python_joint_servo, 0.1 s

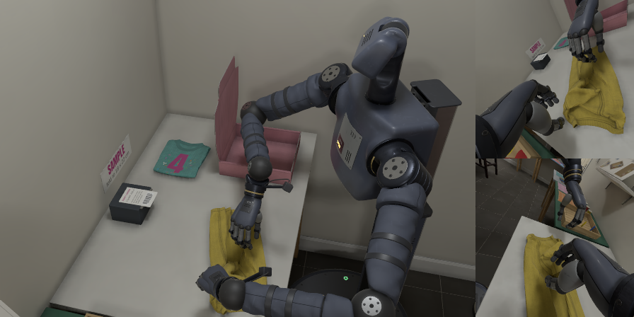R joints 52 30 -81 118 37 -60 43, 398 43 117, -8 12 -99, 68 74 4, 32, tips 15 23 124, 21 70 125, 4 70 125, -12 71 122, -28 73 109. L joints 51 54 -65 87 110 -53 -54, 521 201 117, -6 -20 -98, -35 92 -17, 32, tips 15 -23 124, 21 -70 125, 4 -71 125, -13 -71 121, -28 -73 110. Torso joints 727. Base. Camera 639 1026 1264, -15 -76 -63, -98 19 0
right.servo_j([0.903, 0.524, -1.413, 2.062, 0.641, -1.047, 0.757])
right.gripper.move(0.032)
right.move_thumb(0.015, 0.023, 0.124)
right.move_index(0.021, 0.070, 0.125)
right.move_middle(0.004, 0.070, 0.125)
right.move_ring(-0.012, 0.071, 0.122)
right.move_little(-0.028, 0.073, 0.109)
left.servo_j([0.885, 0.937, -1.132, 1.525, 1.925, -0.931, -0.947])
left.gripper.move(0.032)
left.move_thumb(0.015, -0.023, 0.124)
left.move_index(0.021, -0.070, 0.125)
left.move_middle(0.004, -0.071, 0.125)
left.move_ring(-0.013, -0.071, 0.121)
left.move_little(-0.028, -0.073, 0.110)
torso.move(0.727)
base.move(0.000, 0.000, 0.000)

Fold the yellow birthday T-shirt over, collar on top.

right.servo_j([0.924, 0.443, -1.429, 1.995, 0.662, -1.048, 0.714])
right.gripper.move(0.033)
right.move_thumb(0.015, 0.022, 0.124)
right.move_index(0.021, 0.071, 0.125)
right.move_middle(0.004, 0.071, 0.125)
right.move_ring(-0.012, 0.072, 0.122)
right.move_little(-0.028, 0.074, 0.109)
left.servo_j([0.905, 0.896, -1.141, 1.485, 1.915, -0.983, -0.991])
left.gripper.move(0.034)
left.move_thumb(0.015, -0.022, 0.124)
left.move_index(0.021, -0.071, 0.125)
left.move_middle(0.004, -0.072, 0.125)
left.move_ring(-0.013, -0.072, 0.121)
left.move_little(-0.028, -0.074, 0.110)
